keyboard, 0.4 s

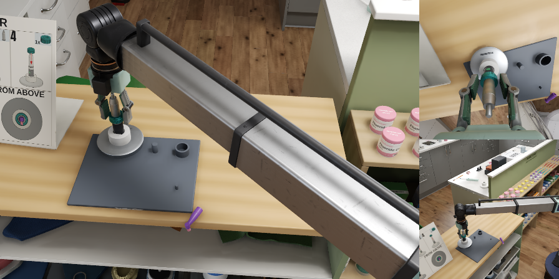R -203 663 760, 0 100 0, 95 0 -30, 43. Camera 762, 1 70 72, 100 -2 0

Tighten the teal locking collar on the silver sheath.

> q36
